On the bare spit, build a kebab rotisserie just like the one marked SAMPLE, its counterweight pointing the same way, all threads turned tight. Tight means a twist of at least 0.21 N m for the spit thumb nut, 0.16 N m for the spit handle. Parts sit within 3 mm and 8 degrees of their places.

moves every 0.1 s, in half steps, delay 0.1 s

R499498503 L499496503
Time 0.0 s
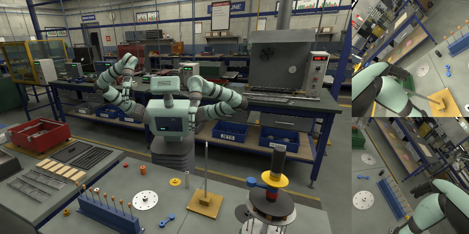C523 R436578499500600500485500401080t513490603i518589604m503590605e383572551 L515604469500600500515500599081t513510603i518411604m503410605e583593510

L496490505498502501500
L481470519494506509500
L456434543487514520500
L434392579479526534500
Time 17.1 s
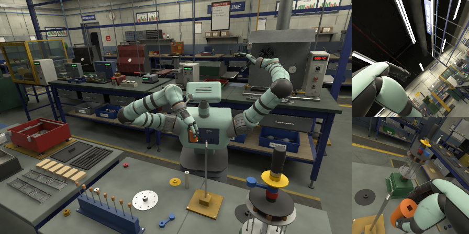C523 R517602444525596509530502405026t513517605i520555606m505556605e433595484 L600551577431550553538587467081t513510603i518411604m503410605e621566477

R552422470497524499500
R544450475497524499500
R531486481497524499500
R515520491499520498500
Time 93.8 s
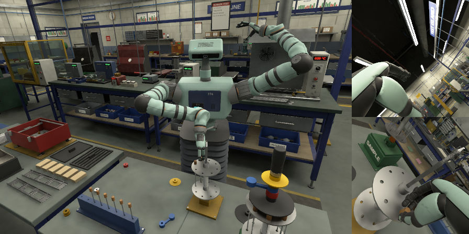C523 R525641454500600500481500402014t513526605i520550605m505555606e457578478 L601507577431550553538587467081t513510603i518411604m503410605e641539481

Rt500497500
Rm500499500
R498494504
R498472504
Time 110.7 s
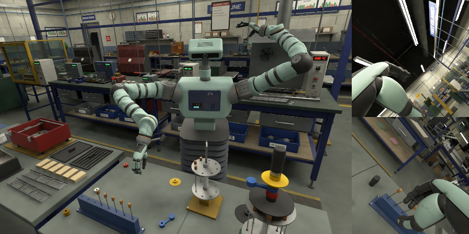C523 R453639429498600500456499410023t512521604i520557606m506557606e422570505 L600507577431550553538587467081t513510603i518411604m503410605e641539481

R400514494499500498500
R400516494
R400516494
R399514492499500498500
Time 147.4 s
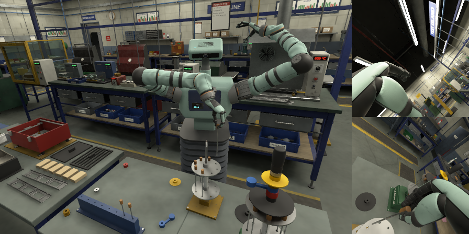C523 R542596446500600500555500417007t512529605i520548606m506549605e457547486 L601507577431550553538587467081t513510603i518411604m503410605e641539481

R493530504497500499500
R493532504
R495528503
R498524504
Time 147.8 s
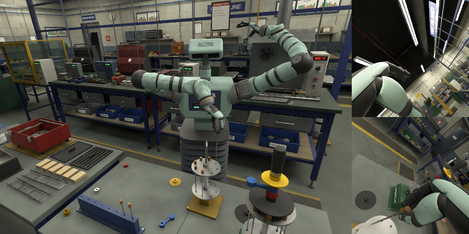C523 R541603446500600498555499417007t512529605i520548606m506549605e456550485 L600507577431550553538587467081t513510603i518411604m503410605e641539481

R499518503
R499512503
R499506503
hold
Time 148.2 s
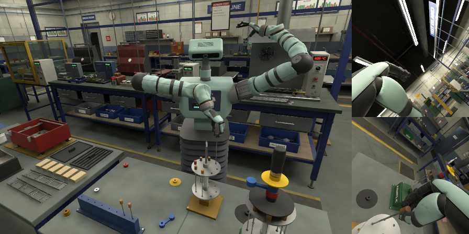C523 R541607446500600498555499417007t512529605i520548606m506549605e456553484 L601507577431550553538587467081t513510603i518411604m503410605e641539481

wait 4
R498496504
hold
R498496504
hold
hold
R498514504
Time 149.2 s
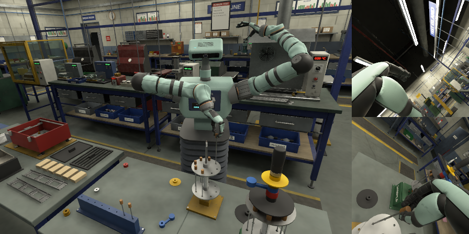C523 R541607446500600498555499417007t512529605i520548606m506549605e456553484 L601507577431550553538587467081t513510603i518411604m503410605e641539481

R499534503
R498550501
R498562501
R498568501
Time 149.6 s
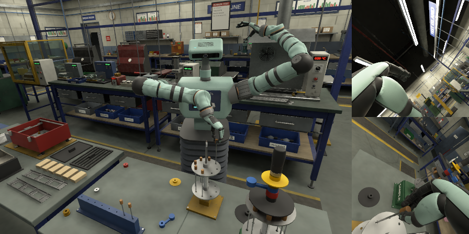C523 R541616446500600499555499417007t512529605i520548606m506549605e456557482 L601507577431550553538587467081t513510603i518411604m503410605e641539481

R498570504
R498568504
R499566503
R499552503
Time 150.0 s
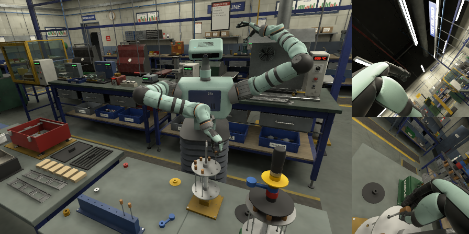C523 R541632446500600499555499417007t512529605i520548606m506549605e457568479 L601507577431550553538587467081t513510603i518411604m503410605e641539481

R498538504
R497526502
R498514501
R499504503
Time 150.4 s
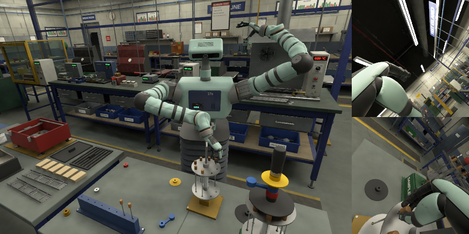C523 R541640446500600499555499417007t512529605i520548606m506549605e457575478 L601507577431550553538587467081t513510603i518411604m503410605e641539481

hold
hold
hold
R498502501t502504499m499498499
R498508501t501503499
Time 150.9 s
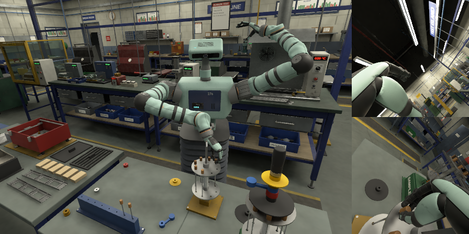C523 R541641446500600498555499417007t513529605i520548606m506549605e457576478 L601507577431550553538587467081t513510603i518411604m503410605e641539481

Rt500501500i500499500m500499500
R498498504t499499500i500501500m501501500
Rt499499500i500501500m501502500
Rt500498500i500502500m500503500
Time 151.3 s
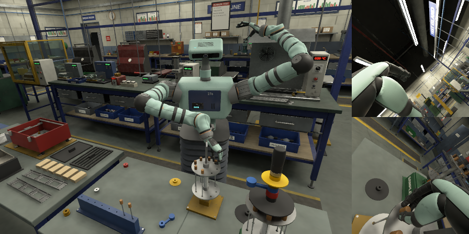C523 R541642446500600498555499417008t513528605i520549606m506550605e457577478 L601507577431550553538587467081t513510603i518411604m503410605e641539481

R499496503t500497500i500503500m500503500
Rt500495500i500507500m500505500
Rt500495500i500508500m500505500
hold
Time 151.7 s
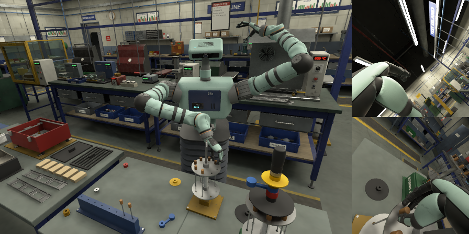C523 R541642446500600498555499417015t512525605i520552606m506553605e457577478 L601507577431550553538587467081t513510603i518411604m503410605e641539481

Ri500502500
hold
R498492501
R499472503
R502450503
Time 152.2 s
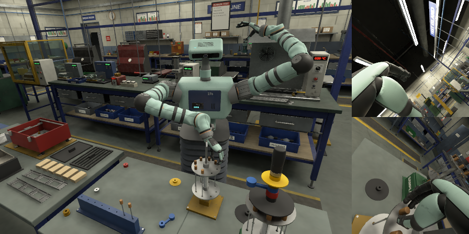C523 R541642446500600498555499417022t512522605i520557606m506557605e457577478 L601507577431550553538587467081t513510603i518411604m503410605e641539481

R518428510e515442502
R532414513
R523404511
R509396506500502500500
